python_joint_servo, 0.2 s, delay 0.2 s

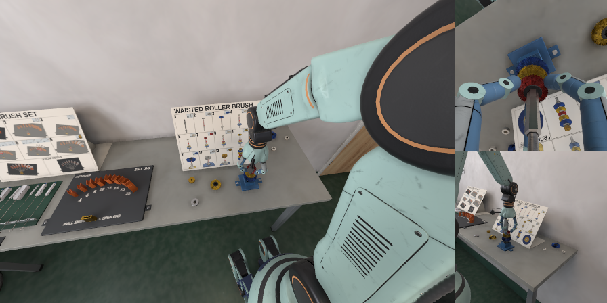R joints 5 1 125 1 44 -27, 338 -31 116, -1 -1 -100, 93 37 -1, 35, tips 0 -23 146, 23 14 146, -23 13 146. Torso joints 189. Base. Camera 49 183 634, 60 -22 -77, -35 -94 0
arm.servo_j([0.086, 0.022, 2.179, 0.015, 0.763, -0.474])
arm.gripper.move(0.035)
arm.move_thumb(0.000, -0.023, 0.146)
arm.move_index(0.023, 0.014, 0.146)
arm.move_middle(-0.023, 0.013, 0.146)
torso.move(0.189)
base.move(0.000, 0.000, 0.000)

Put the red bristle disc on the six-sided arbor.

arm.servo_j([0.086, 0.024, 2.180, 0.014, 0.760, -0.473])
arm.gripper.move(0.052)
arm.move_thumb(0.000, -0.033, 0.146)
arm.move_index(0.029, 0.017, 0.146)
arm.move_middle(-0.029, 0.017, 0.146)
